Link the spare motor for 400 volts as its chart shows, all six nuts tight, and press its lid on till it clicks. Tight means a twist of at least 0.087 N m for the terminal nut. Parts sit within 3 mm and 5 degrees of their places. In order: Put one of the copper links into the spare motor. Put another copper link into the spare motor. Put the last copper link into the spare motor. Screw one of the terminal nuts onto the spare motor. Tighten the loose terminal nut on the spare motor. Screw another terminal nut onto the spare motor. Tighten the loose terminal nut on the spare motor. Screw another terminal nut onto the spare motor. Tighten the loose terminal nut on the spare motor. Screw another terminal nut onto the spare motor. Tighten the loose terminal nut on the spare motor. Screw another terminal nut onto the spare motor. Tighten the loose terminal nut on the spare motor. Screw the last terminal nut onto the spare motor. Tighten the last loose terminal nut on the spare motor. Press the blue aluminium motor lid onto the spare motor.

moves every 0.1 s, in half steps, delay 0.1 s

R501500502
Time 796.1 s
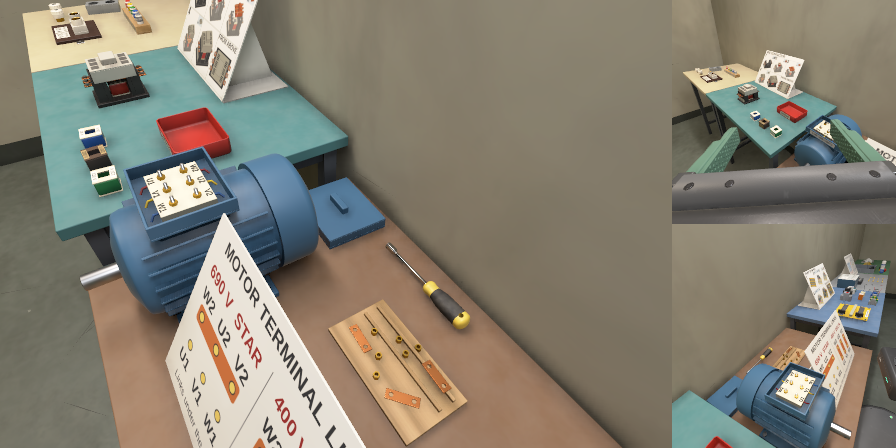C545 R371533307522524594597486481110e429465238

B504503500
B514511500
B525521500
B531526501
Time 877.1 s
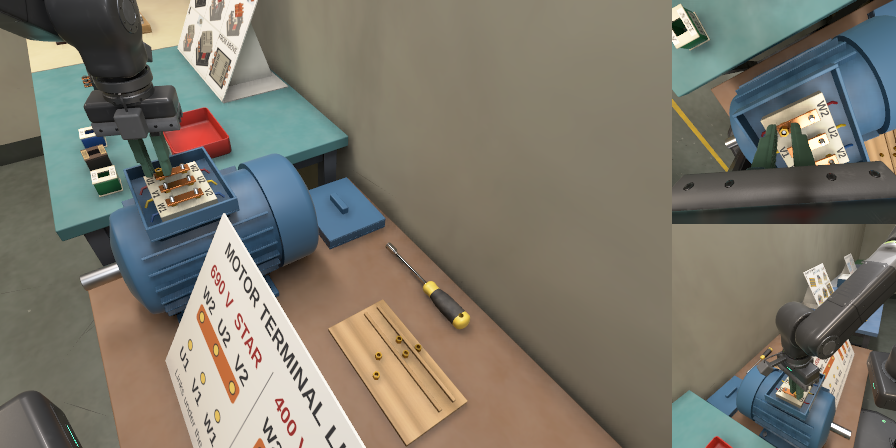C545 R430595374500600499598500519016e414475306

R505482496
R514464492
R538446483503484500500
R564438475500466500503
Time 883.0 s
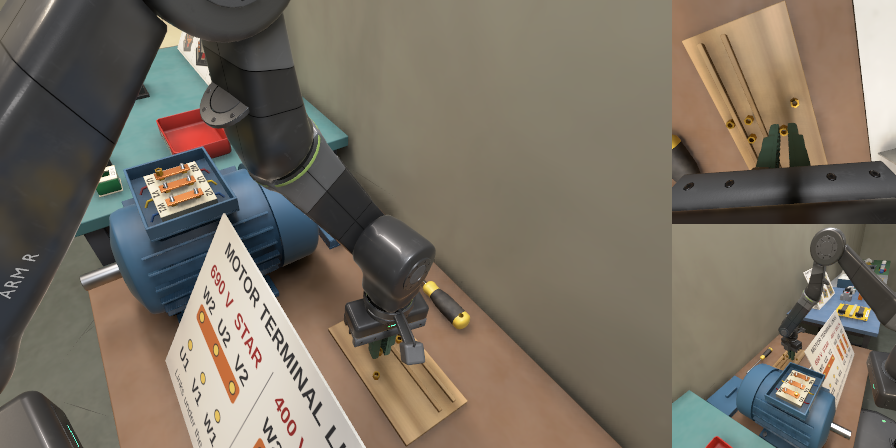C545 R518649329500600500406500466009e479507315

hold
hold
R493480508500498500500
R485458514500492500500
R471432528500476500500
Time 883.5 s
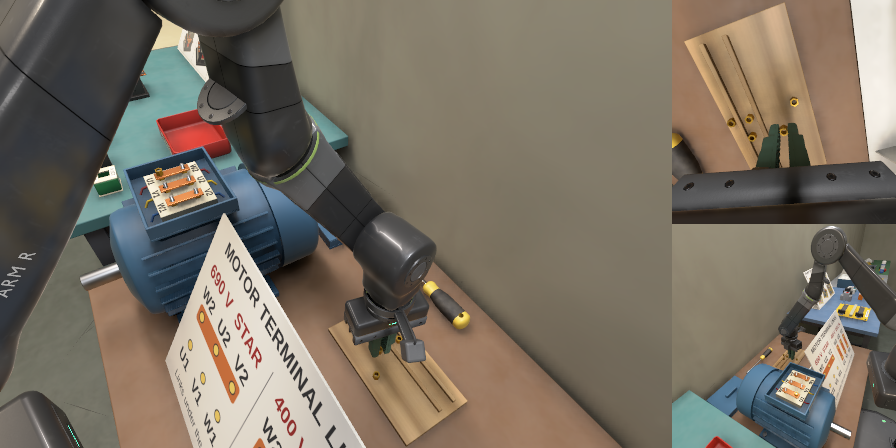C545 R518646330500600500406500465009e476504314

R458416541500460500500
R448406551500446500500
R444406554500438500500
R441408554500432500500
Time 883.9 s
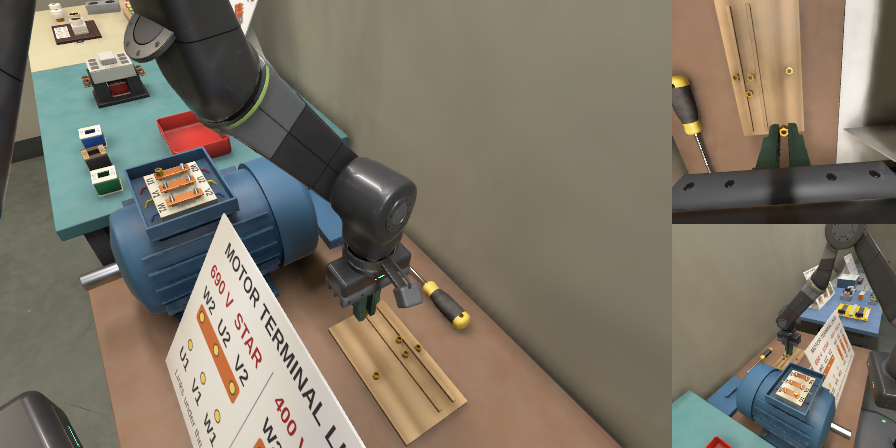C545 R508628339500600500423500437009e461491312

R438410554500428500500
R436410555500424500500
R434412555501422502500
R430416553501418502500
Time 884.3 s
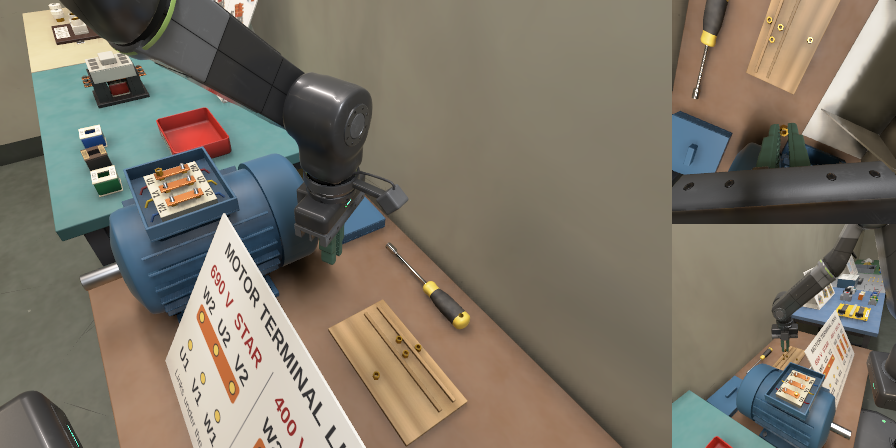C545 R495608351501600500467500406009e446481307

R425420554500416500500
R421424552500416500500
R417428553498418501500
R410434550500418503500
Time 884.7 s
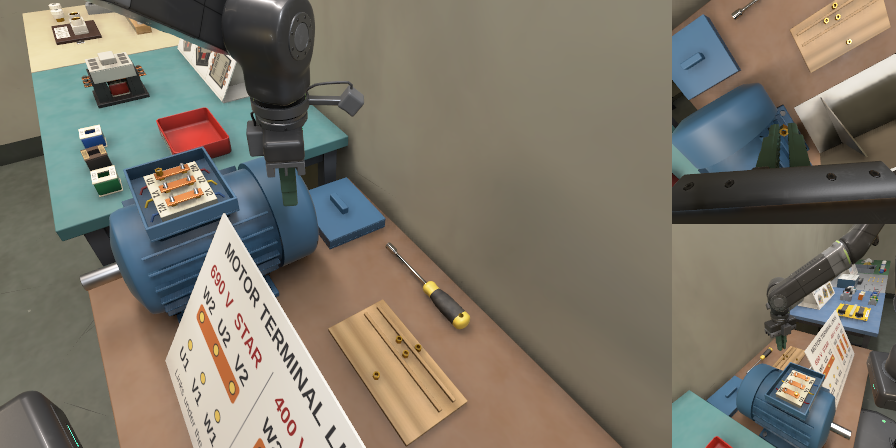C545 R479591362501600500529500404009e433475303

R403444548501418502500
R397462543501422502500
R391480542500426500500
R394506537500432500500
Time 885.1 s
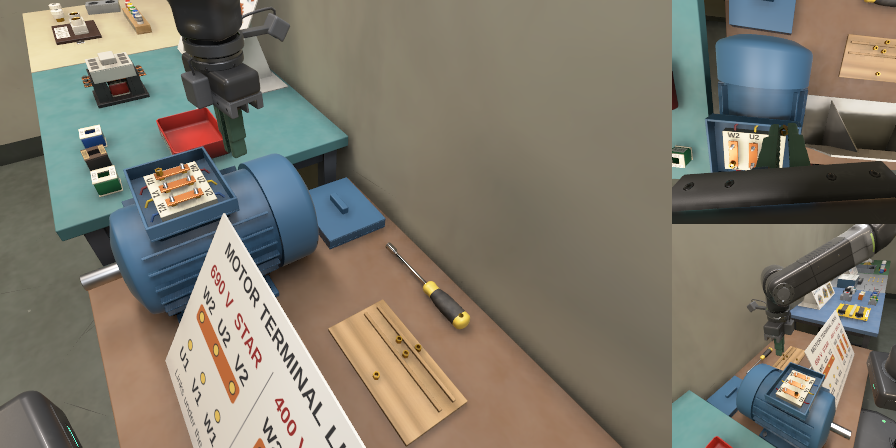C545 R457581373500600500578500437009e423473301

R404526530501442502500
R431538519501460502500
R457540511501478502500
R480532503501490502500
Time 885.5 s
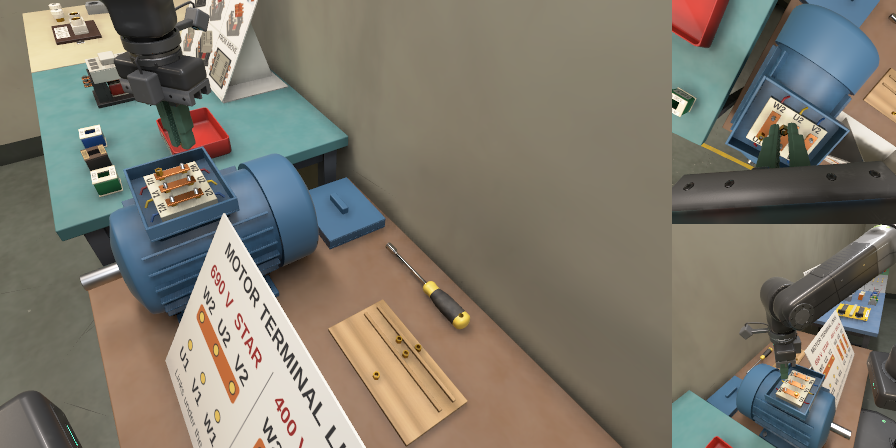C545 R440586378501600500595499469009e418474305

R492520499
R499510498
hold
R500498497
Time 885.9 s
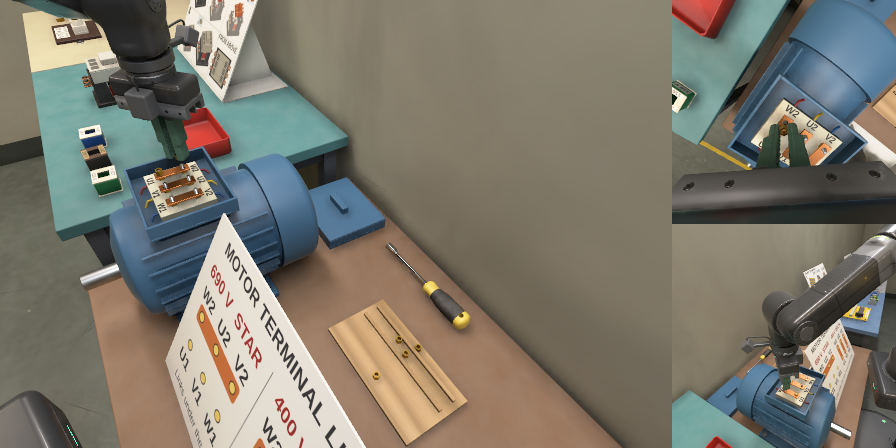C545 R437591379500600500596500473009e417476308

hold
hold
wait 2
R503498498
hold
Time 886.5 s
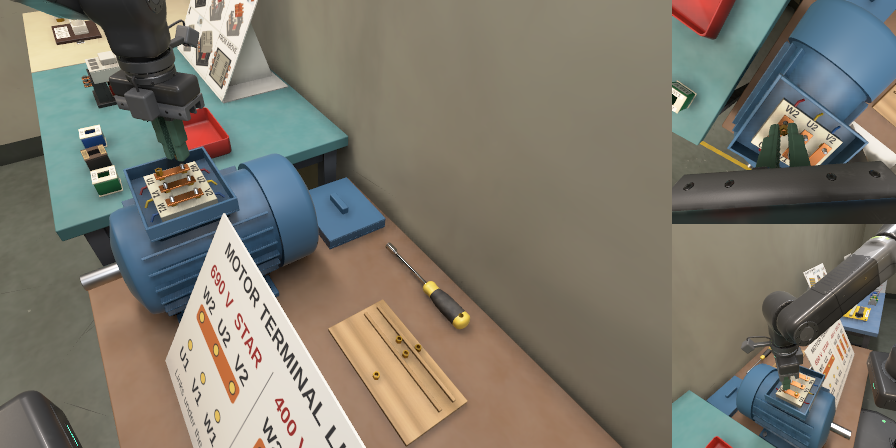C545 R437591379500600500596500473009e417476308

hold
hold
R500504497
R500508497
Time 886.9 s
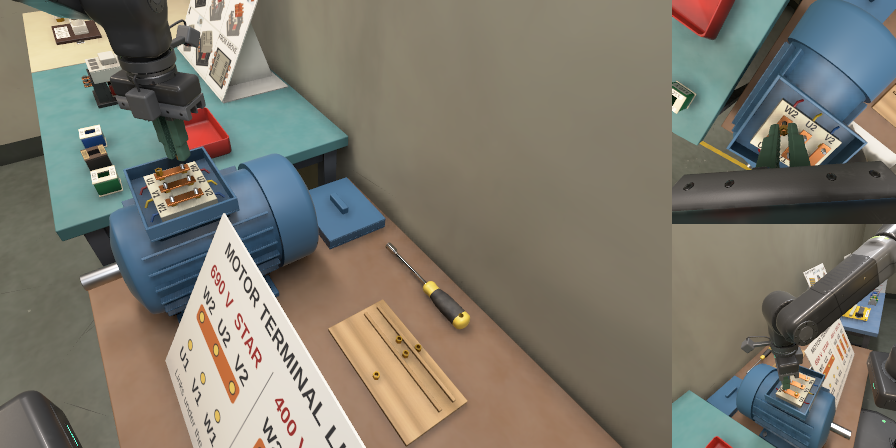C545 R437591379500600500596500473009e417476308

R500510497
R500508497
R499508496
R499508496500508500500
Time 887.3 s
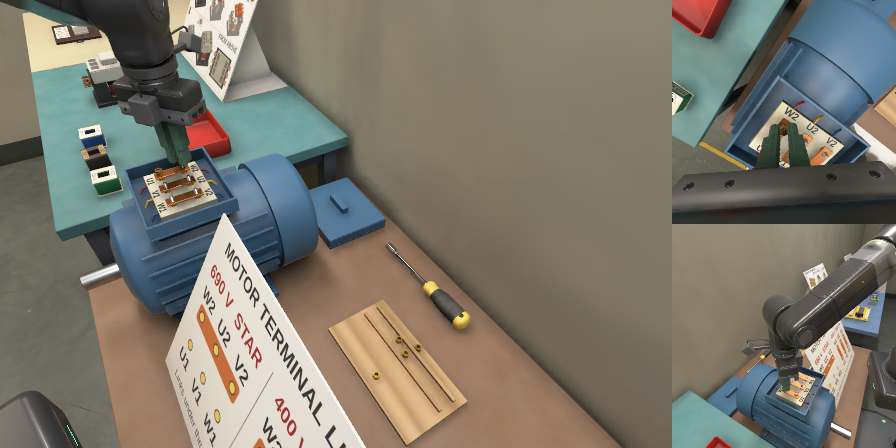C545 R437593379500600500596500473009e417477309

R500504497500546500500
R500500497500588500500
R502500499500608500500
R502500499500612500500
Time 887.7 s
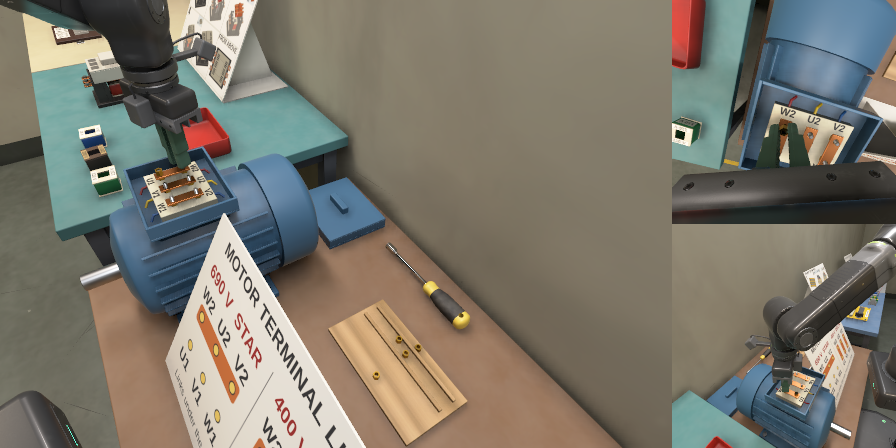C545 R437594379500600500568500427009e417477309

R502500499500612500500
R502500499500612500500
R502500499500612500500
R502500499500614500500
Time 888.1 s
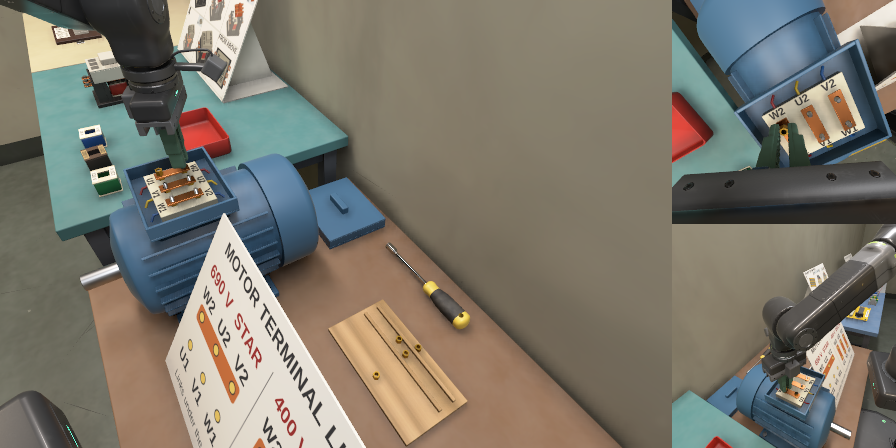C545 R437594379500600500492500400009e417477310

R502500499500614500500
R502500499500612500500
R502500499500612500500
R500500497500612500500
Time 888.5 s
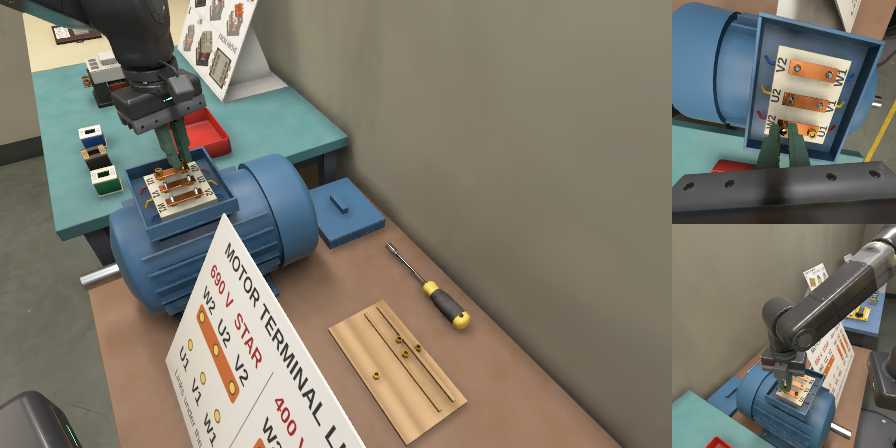C545 R437594379500600500420500440009e417477310

R500500497500612500500
R500500497500612500500
R500500497500612500500
R500500497500612500500
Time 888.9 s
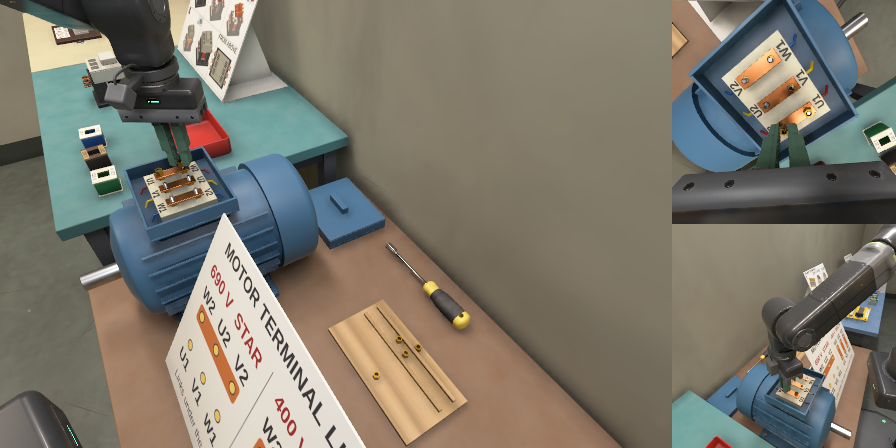C545 R437594379500600500402500519009e417477310

R500500497500612500500
R500500497501612502500
R500500497501612502500
R500500497500614500500
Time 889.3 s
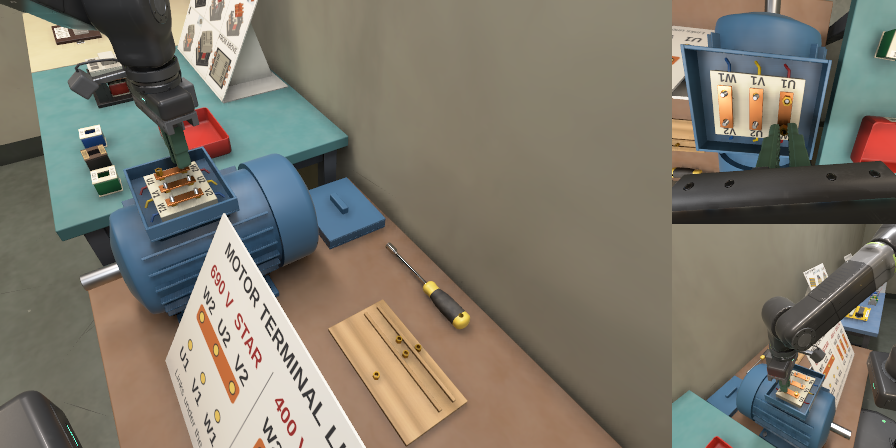C545 R438594379500600500448500586009e417477310

R500500497500614500500
R500500497500612500500
R500500497500612500500
R500500497500612500500
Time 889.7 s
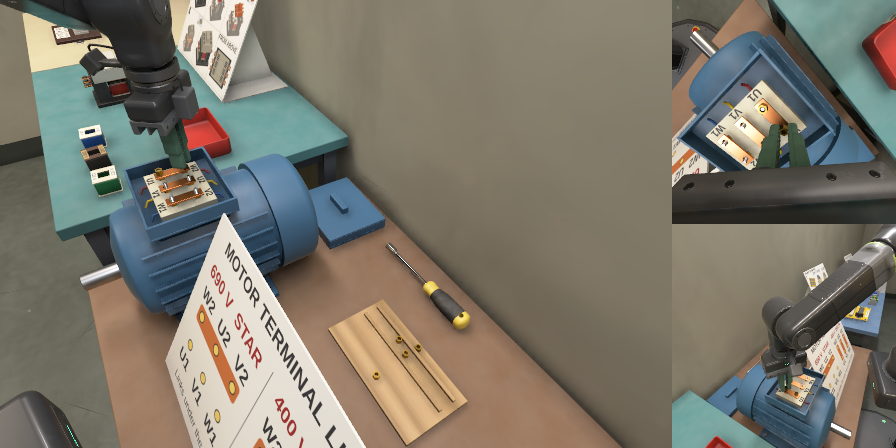C545 R438594379500600500530500595009e417477310

R500500497500612500500
R500500497500612500500
R500500497502612499500
R500500497502604499500
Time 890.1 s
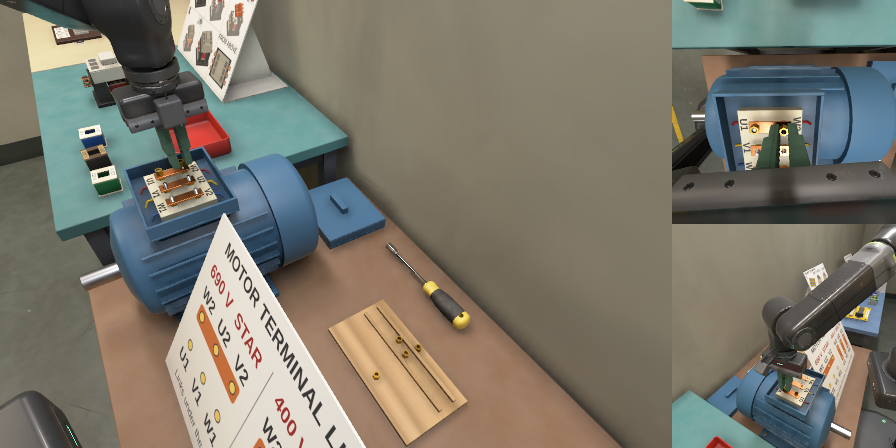C545 R438594379500600500591500542009e417477310

R500500497500566500500
R500500497500524500500
R500500497500504500500
hold
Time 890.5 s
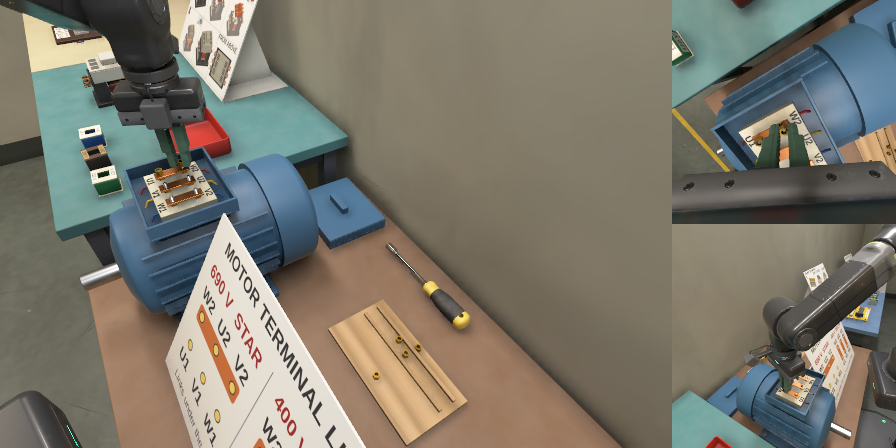C545 R437594379500600500599500514009e417477310

R502500499500500500510
R502500499500500500507
hold
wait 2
R500500497
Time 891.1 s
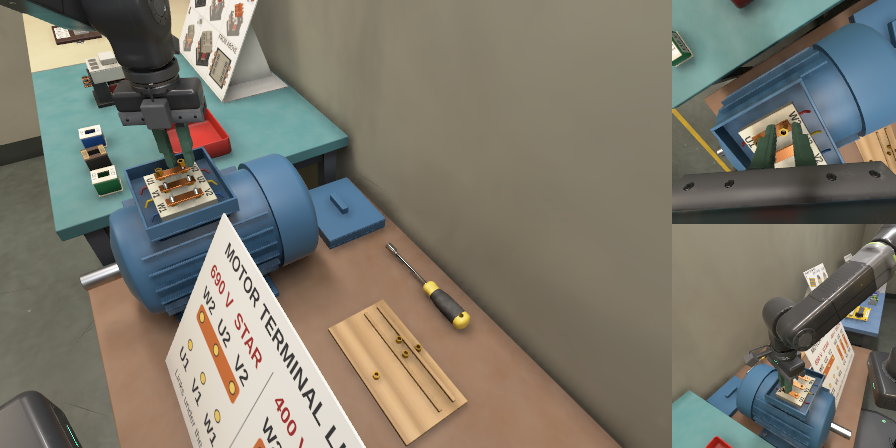C545 R438594379500600500599500514016e417477310

R500498497500492500500
R499498498500452500500
R499498498500408500500
R499498498500386500500
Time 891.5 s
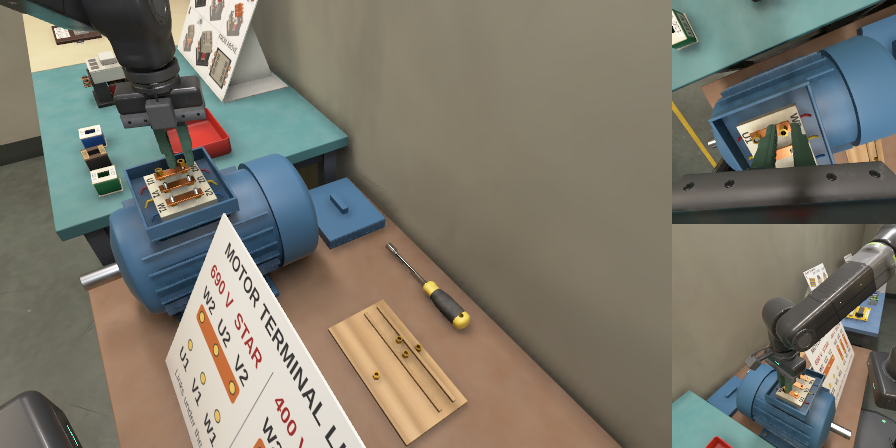C545 R437594379500600499588500547016e417477310

R500498497500384500500
R500500497501384502500
R500500497501382502500
R500498497500382500500
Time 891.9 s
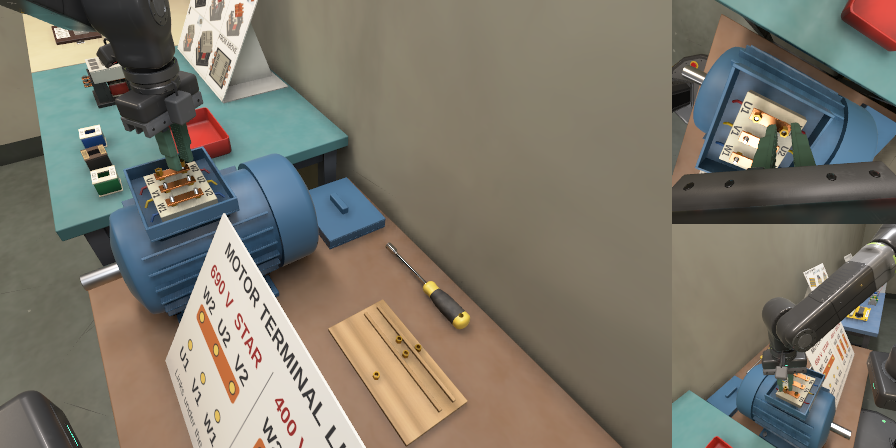C545 R437594379500600500521500598016e417477310

R500498497502384499500
R500498497502384499500
R500498497500382500500
R500498497500382500500
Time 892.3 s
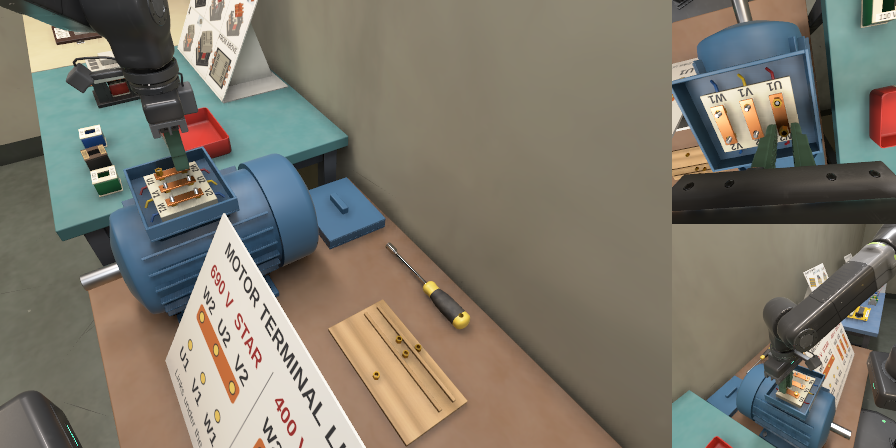C545 R437594379500600500439500579016e417477310

R502500499500384500500
R500498497500384500500
R500498497500382500500
R500498497500382500500
